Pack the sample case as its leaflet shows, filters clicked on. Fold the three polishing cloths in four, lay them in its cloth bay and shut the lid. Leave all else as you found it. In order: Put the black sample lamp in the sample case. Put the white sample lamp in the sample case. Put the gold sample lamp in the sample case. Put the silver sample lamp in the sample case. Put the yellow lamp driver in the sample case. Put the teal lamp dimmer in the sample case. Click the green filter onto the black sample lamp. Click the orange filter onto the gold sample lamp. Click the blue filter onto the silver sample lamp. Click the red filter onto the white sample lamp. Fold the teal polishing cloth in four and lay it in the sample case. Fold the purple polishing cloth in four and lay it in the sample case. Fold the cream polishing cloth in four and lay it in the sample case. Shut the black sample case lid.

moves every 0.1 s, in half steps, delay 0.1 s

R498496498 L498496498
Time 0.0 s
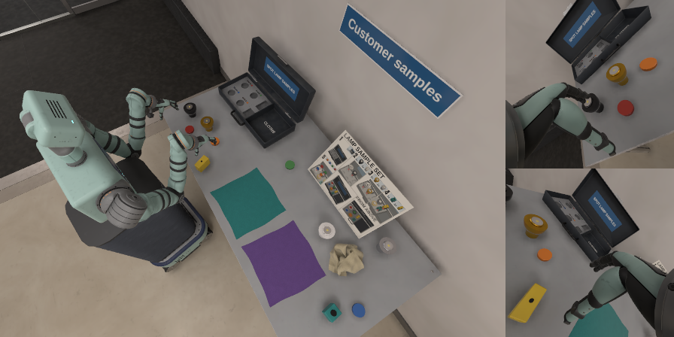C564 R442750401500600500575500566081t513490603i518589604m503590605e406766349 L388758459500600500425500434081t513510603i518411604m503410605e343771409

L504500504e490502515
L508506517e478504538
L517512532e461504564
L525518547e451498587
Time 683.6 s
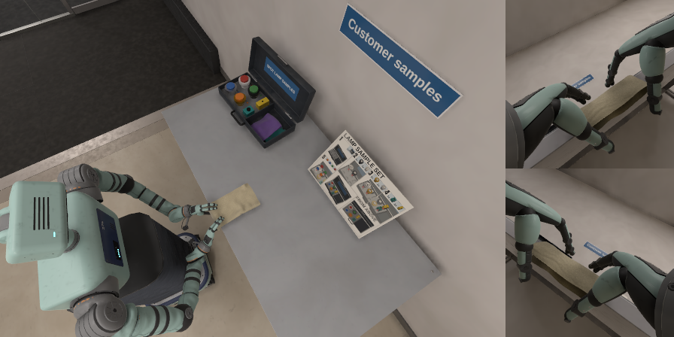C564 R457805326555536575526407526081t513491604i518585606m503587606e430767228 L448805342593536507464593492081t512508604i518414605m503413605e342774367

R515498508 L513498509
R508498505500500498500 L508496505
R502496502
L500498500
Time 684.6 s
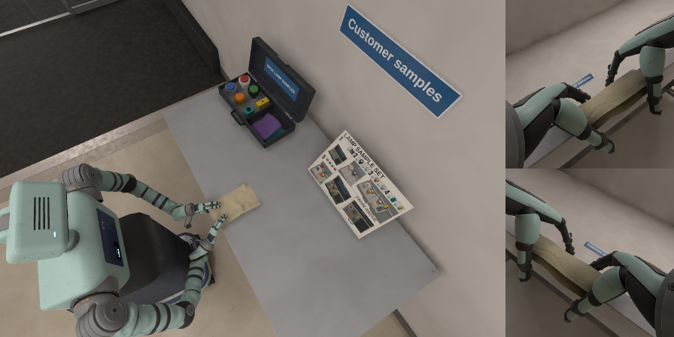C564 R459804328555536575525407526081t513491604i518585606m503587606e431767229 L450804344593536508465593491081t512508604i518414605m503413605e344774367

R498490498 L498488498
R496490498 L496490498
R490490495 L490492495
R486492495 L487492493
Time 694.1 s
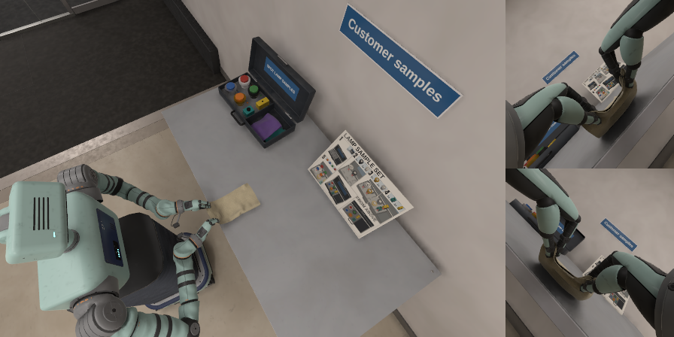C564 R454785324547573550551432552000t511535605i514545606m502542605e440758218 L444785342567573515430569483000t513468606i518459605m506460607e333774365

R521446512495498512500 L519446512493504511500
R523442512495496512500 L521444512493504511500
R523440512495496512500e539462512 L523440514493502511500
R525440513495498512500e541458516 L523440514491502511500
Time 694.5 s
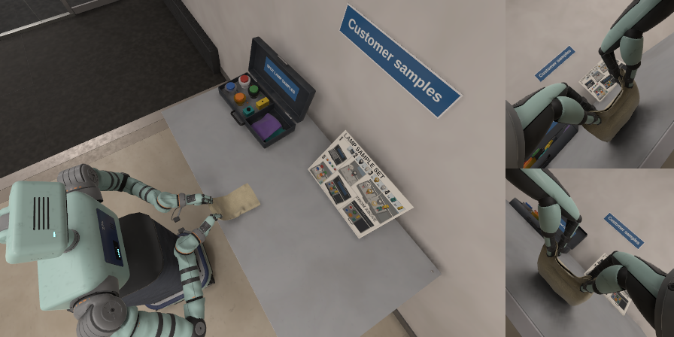C564 R459774327539579547556439556000t511535605i514545606m502542605e448751220 L449774345561579509423561481000t513468606i518459605m506460607e342773370

R525440513495498512500e537458516 L523440512491502509500
R523440512497498512500e535456516 L523440512493502509500
R523442512497498510500 L521440512495502510500
R523444512495500508500 L521442512495502508500
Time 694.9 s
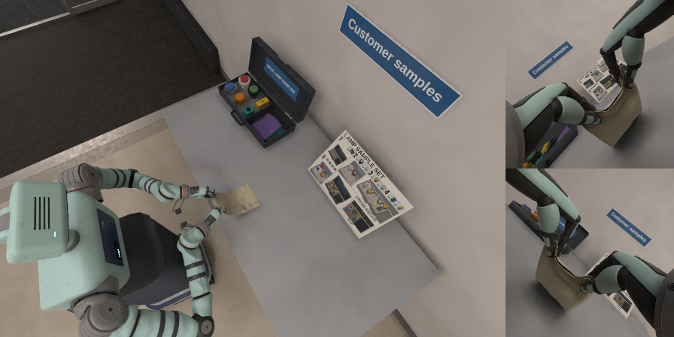C564 R464761330531584545560446559000t511535605i514545606m502542605e455742224 L454761348555584504419554479000t513468606i518459605m506460607e354770373

R523442512495500508500 L521444512495500506500e555482510
R521442512497500506500 L521444512498500504500e555480508
R521444512498500504500 L521444512498500504500e554478504
R521444512498500504500 L521444512497500506500e554476502
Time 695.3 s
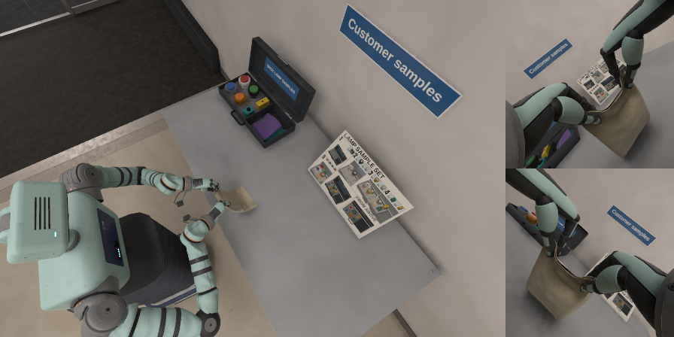C564 R469749332527586543562451561000t511535605i514545606m502542605e461733228 L459749350551586501416550478000t513468606i518459605m506460607e366766374

R519442510497500506500 L519444510497500506500e556474500
R517444510497500506500 L517444510498498504500e554474500
R515444508498500504500 L515442510498498504500
R515442508 L513440507498500504500
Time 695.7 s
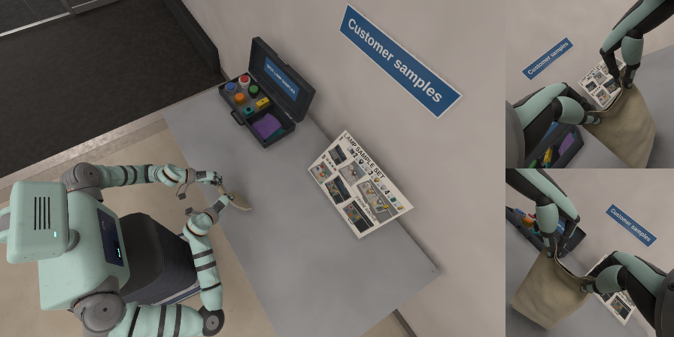C564 R474738335523588541564455562000t511535605i514545606m502542605e464723231 L464738353547588499414546476000t513468606i518459605m506460607e378761374

R513440507500500502500 L512440505
R512442505 L509442507
R510440505498500502500 L509440507500500502500
R508440505 L508440505
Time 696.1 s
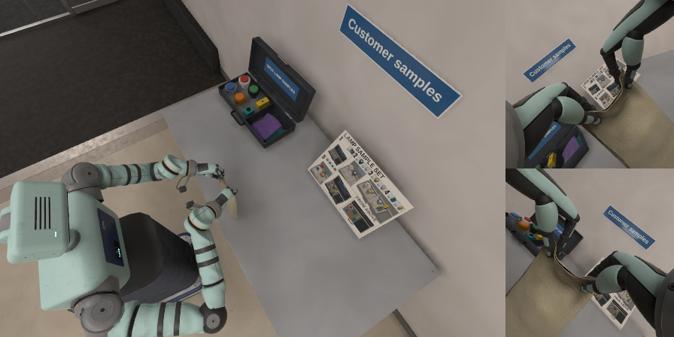C564 R477725337521589540565456562000t511535605i514545606m502542605e467715234 L467725355546589498413544476000t513468606i518459605m506460607e388754374

R508446505 L506446505
R504454504500500502500 L504454502500500500500
R502466502 L502466502
R500478500e502480502 L500478500
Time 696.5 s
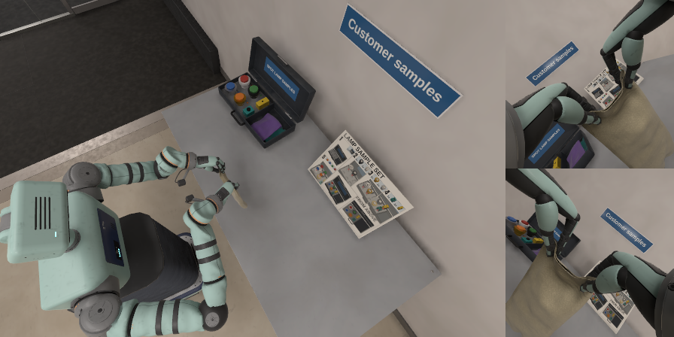C564 R479715338520590539566458563000t511535605i514545606m502542605e468708236 L468715356545589498413543476000t513468606i518459605m506460607e395747373

R498486500 L498488500
R498494498
L498496500500500502500
hold
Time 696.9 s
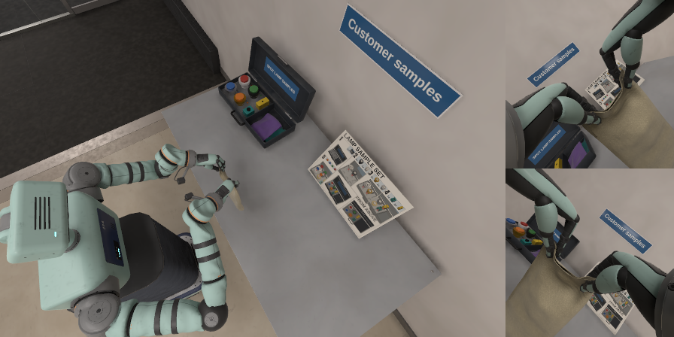C564 R479713338520590539566458563000t511535605i514545606m502542605e468707236 L468713356545589498413543476000t513468606i518459605m506460607e396746373

hold
hold
hold
hold
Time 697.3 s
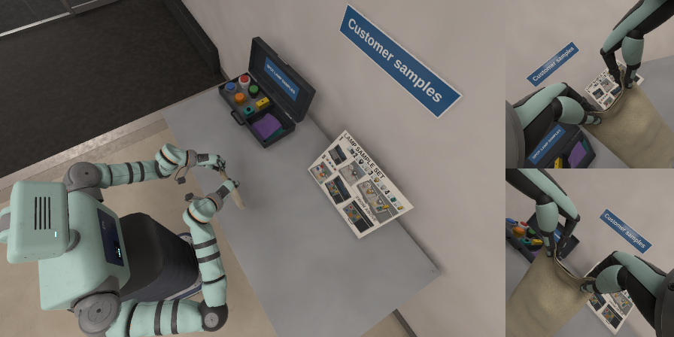C564 R479713338520590539566458563000t511535605i514545606m502542605e468707236 L469713356544590497413542476000t513468606i518459605m506460607e396746373

R496496500
hold
hold
R496498498
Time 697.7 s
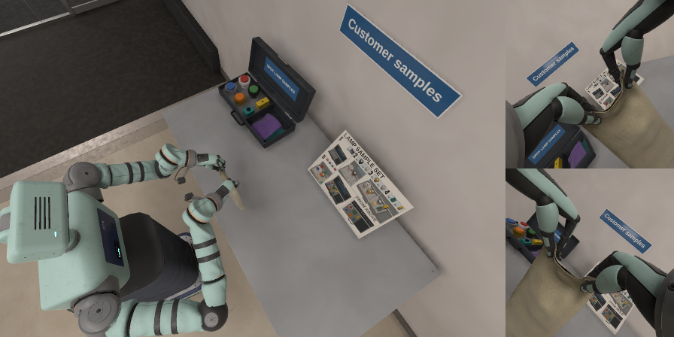C564 R479713338520590539566458563000t511535605i514545606m502542605e468707236 L469713356544590497413542476000t513468606i518459605m506460607e396746373

hold
hold
hold
hold
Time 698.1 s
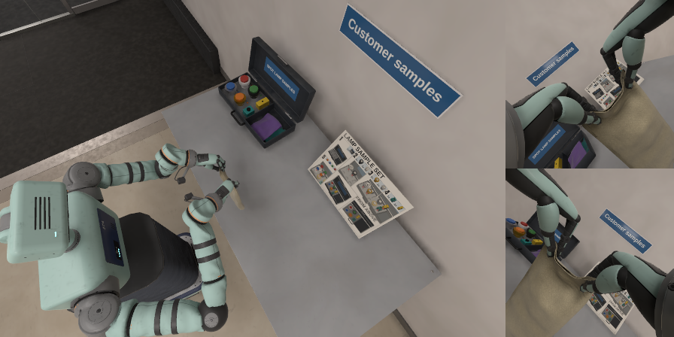C564 R479713338520590539566458563000t511535605i514545606m502542605e468707236 L469713356544590497413542476000t513468606i518459605m506460607e396746373

hold
hold
hold
hold
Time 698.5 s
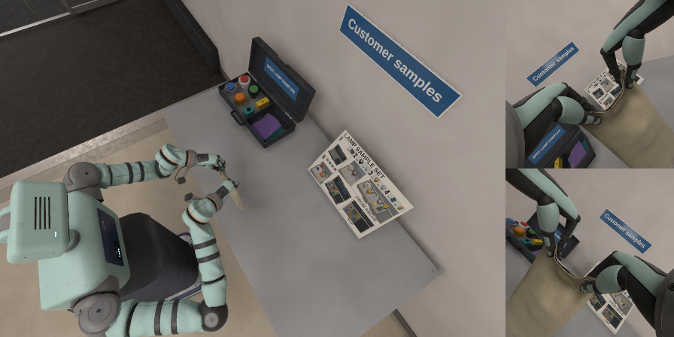C564 R479713338520590539566458563000t511535605i514545606m502542605e468707236 L469713356544590497413542476000t513468606i518459605m506460607e396746373

hold
hold
B502502501
B507508504
B515517508
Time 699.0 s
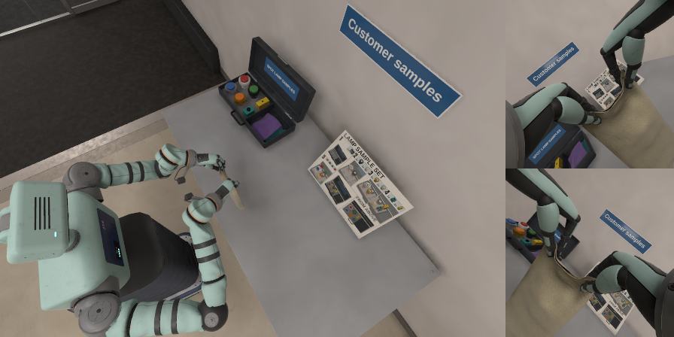C564 R479713339520589540565457563000t511535605i514545606m502542605e469707238 L469713357544590498413542476000t513468606i518459605m506460607e396746375

B522526511
B528533514
B533539517
B538544520
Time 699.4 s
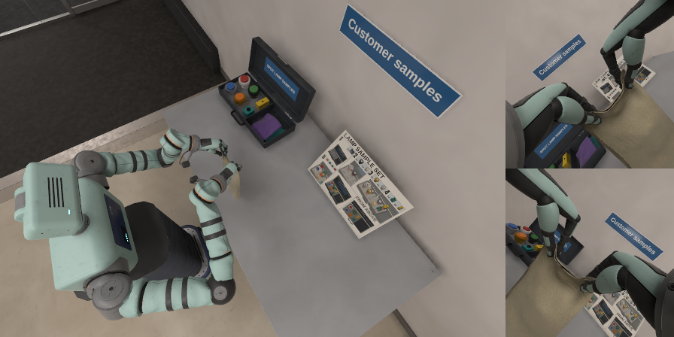C564 R482713363518590540563458566000t511535605i514545606m502542605e475707261 L471713381544590500414542472000t513468606i518459605m506460607e397746394

B540547521
B542549522
B542549522
B541548522
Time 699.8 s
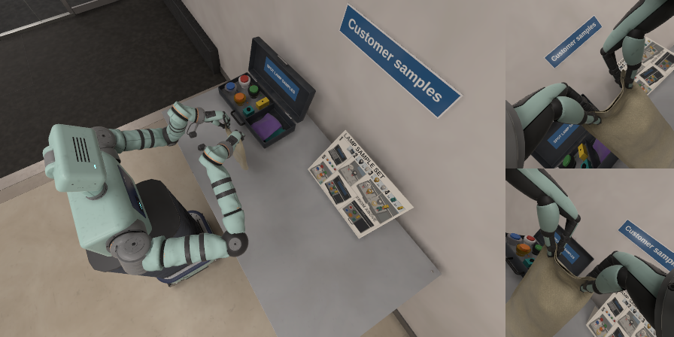C564 R484713398515590541558458570000t511535605i514545606m502542605e484707295 L472713414544590503416542466000t513468606i518459605m506460607e398746423

R496496500 B539546521
B536542518
B531536516
B525529513
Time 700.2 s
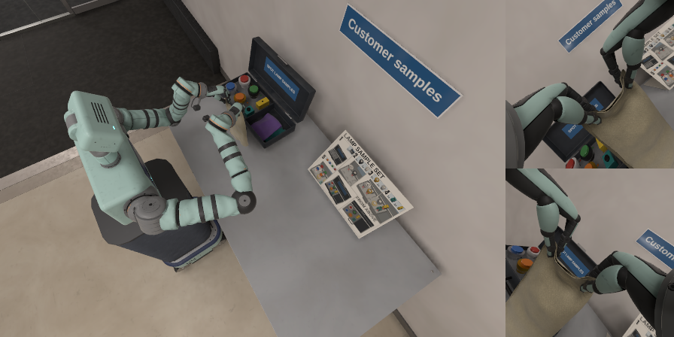C564 R483714429513590542554458573000t511535605i514545606m502542605e490707326 L470714446544590505418542461000t513468606i518459605m506460607e396746449

B518521510
B511512506
B504505502
hold
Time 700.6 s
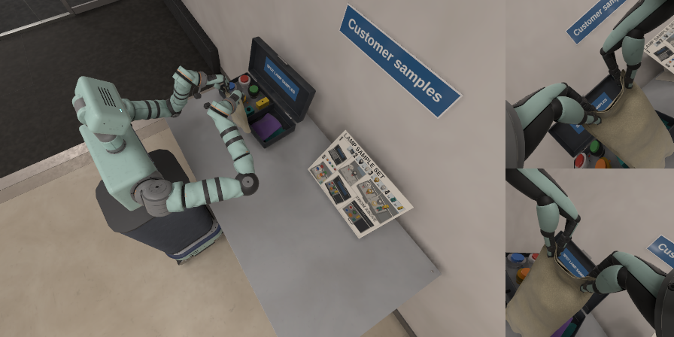C564 R483713439512590542552458574000t511535605i514545606m502542605e492707336 L470713455544590506419542460000t513468606i518459605m506460607e396746457

hold
hold
hold
hold
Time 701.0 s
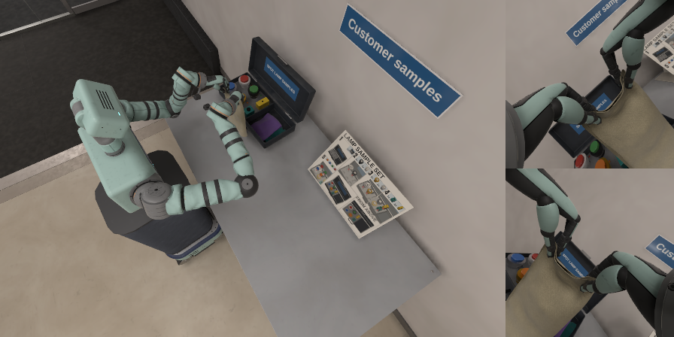C564 R483713438512590543552458574000t511535605i514545606m502542605e492707336 L469713454544590506419542460000t513468606i518459605m506460607e395746457

hold
hold
hold
hold
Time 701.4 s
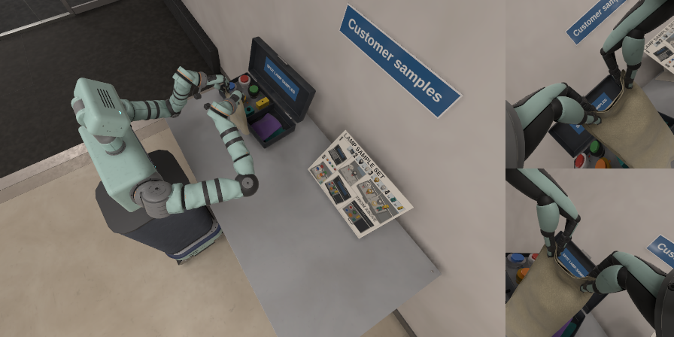C564 R483713439512590543552458574000t511535605i514545606m502542605e492707336 L470713454544590506419542460000t513468606i518459605m506460607e395746457

hold
hold
hold
R504498500 L504498500
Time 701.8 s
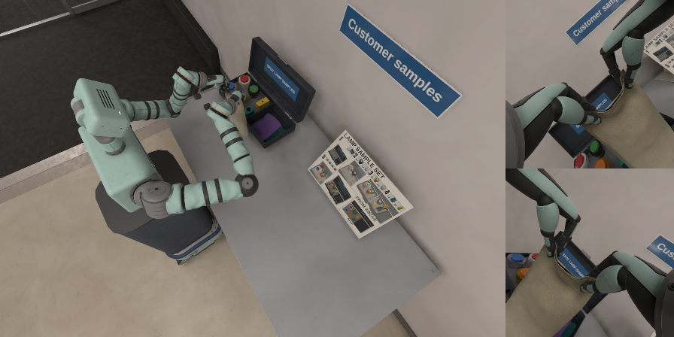C564 R483713439512590543553458574000t511535605i514545606m502542605e492707336 L470713454544590506419542460000t513468606i518459605m506460607e395746457

R510500501500502500500 L512498501500502500500
R518502502500504500500 L520500504
R526502503500504500500 L528502505500504500500
R532502503500504500500 L531504507
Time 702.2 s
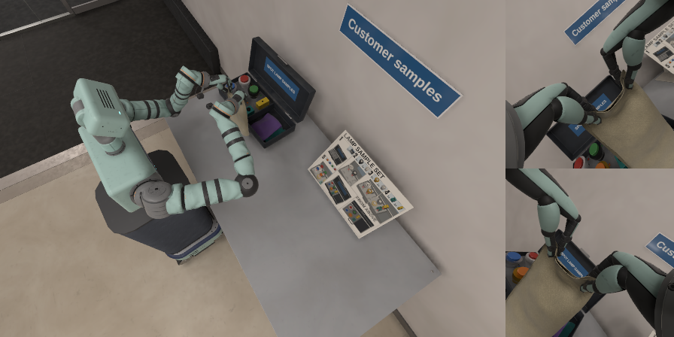C564 R487714439513590542554458573000t511535605i514545606m502542605e492707336 L474714455543590505418542461000t513468606i518459605m506460607e396745458

R532504505500504498500 L533504508500504498500
R532504505500506498500 L534504506500506498500
R532504503500506500500 L533502508
R532502505502504500500 L533502508500504498500
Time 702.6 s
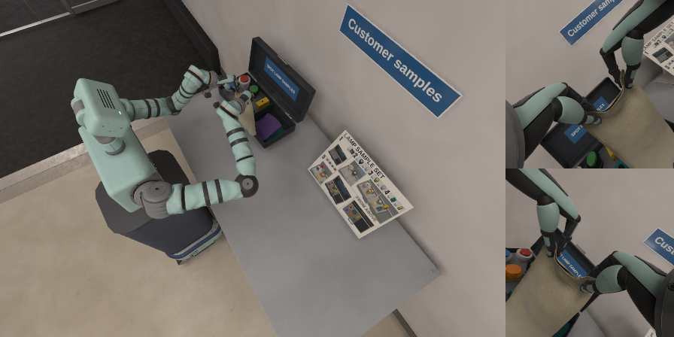C564 R495716441515590541557458571000t511535605i514545606m502542605e491708336 L482716457544590504417542464000t513468606i518459605m506460607e397742459

R532502505500504498500 L533502508500506498500
R532504505500506500500 L535504508
R532504505 L534504506500504500500
R528502503500504498500 L530502505500504500500
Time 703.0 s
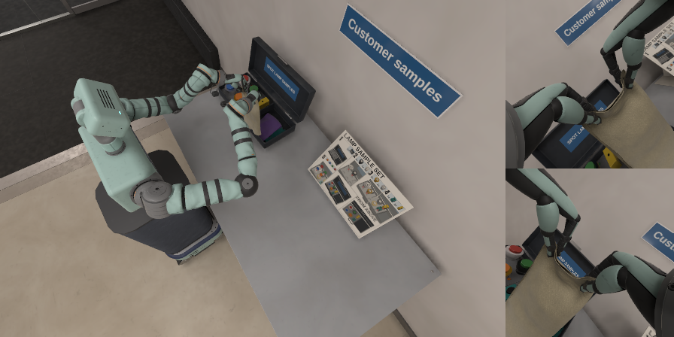C564 R503717442516590541559458569000t511535605i514545606m502542605e491709337 L491717459544590502416542467000t513468606i518459605m506460607e400739459

R522502502500504498500 L524502505500504498500
R516500502 L516500504
R508498501500502500500 L508498501
L502498500
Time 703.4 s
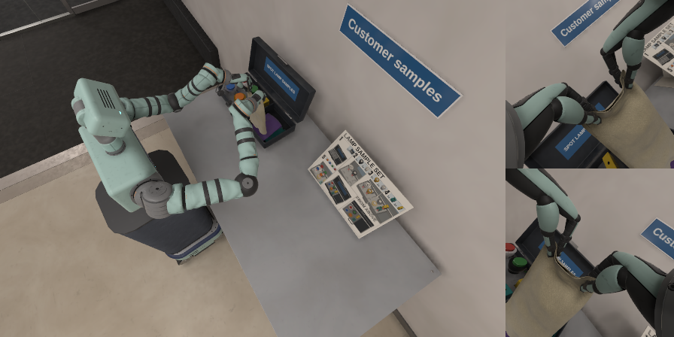C564 R507718443517590541560458568000t511535605i514545606m502542605e491709337 L495718460545589501415543469000t513468606i518459605m506460607e401738459

hold
R498496498 L498496500
hold
hold
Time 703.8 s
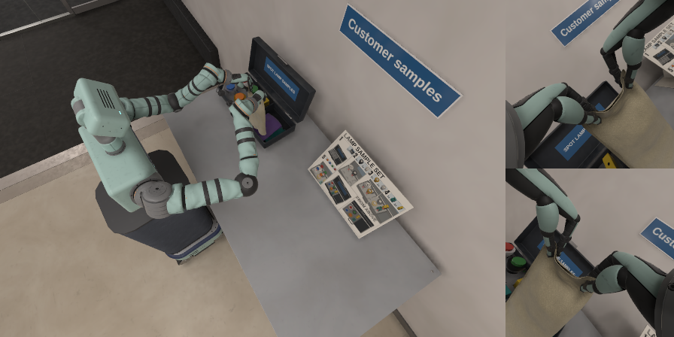C564 R507718443517590541561458567000t511535605i514545606m502542605e491709337 L496718460545589501415543468000t513468606i518459605m506460607e401738459

hold
hold
hold
hold
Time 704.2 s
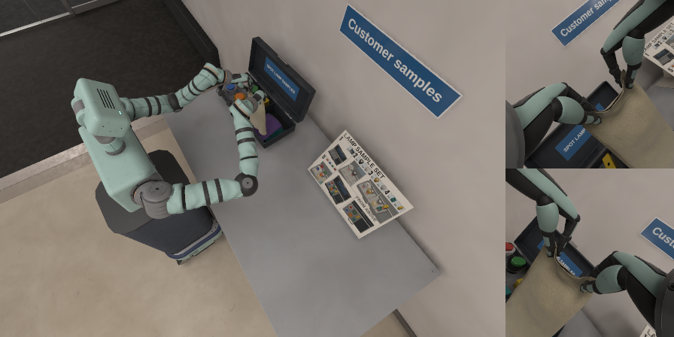C564 R507718443517590541561458567000t511535605i514545606m502542605e491709337 L496718460545589501415543468000t513468606i518459605m506460607e401738459

hold
R498498500
R496502500 L496502500
R496508500 L496508500
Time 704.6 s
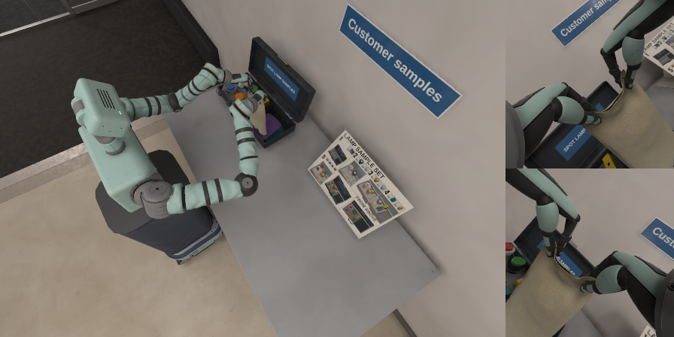C564 R507718443517590541561458567000t511535605i514545606m502542605e491709337 L495718460545589501415543468000t513468606i518459605m506460607e401738459

R496516502 L496514502500502502500
R496522502 L496520502
R498524502 L496522502
R498522502 L498522502
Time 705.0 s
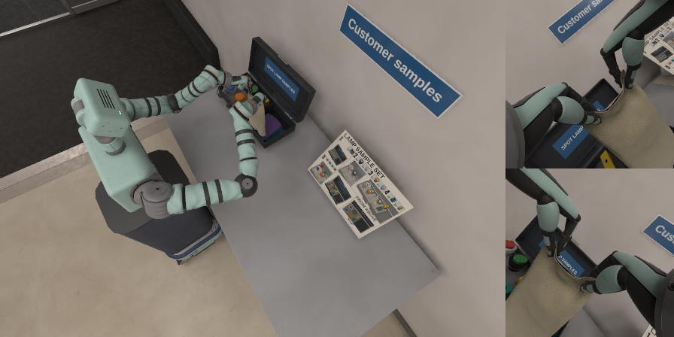C564 R507723444517590541561458567000t511535605i514545606m502542605e491712337 L495723461544590501415542469000t513468606i518459605m506460607e399740459

R500520502502500498500 L500520502
R502518504 L502518502500500498500
R507516507502500496500 L507518507502500496500
R515516510 L513516509502500496500
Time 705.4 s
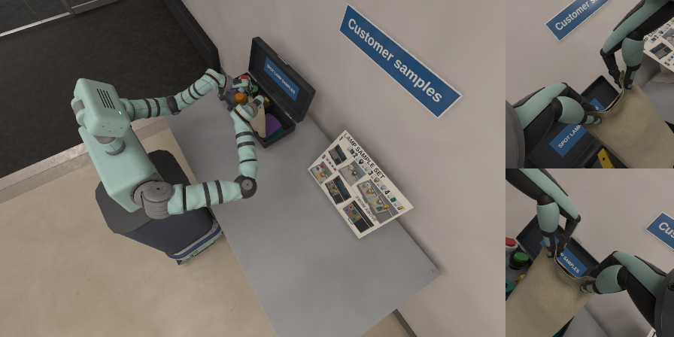C564 R508728445519589542560456567000t511535605i514545606m502542605e490716338 L496728462545589501415543469000t513468606i518459605m506460607e397743459

R517514510502500496500 L515514512502500496500
R515512512505500494500 L517512512503500494500
R515512512503500494500 L515512512505500494500
R517512510503500494500 L515512510505500494500
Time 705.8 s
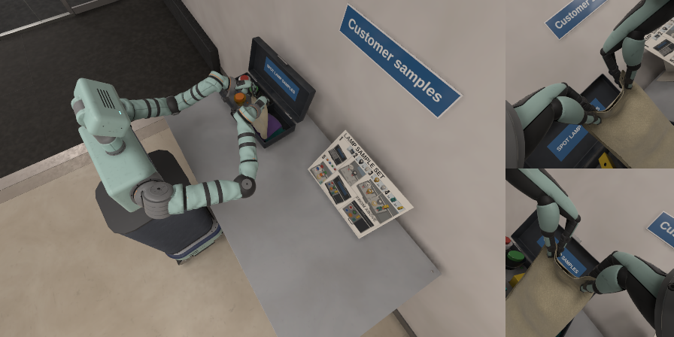C564 R512732448521587544558453566000t511535605i514545606m502542605e489718339 L501732465548588503417547470000t513468606i518459605m506460607e397743459

R515512510505500494500 L515510510
R515512510505500494500 L515510512502500496500
R517512510 L515512512503500494500
R517512512502500496500 L515512512503500494500
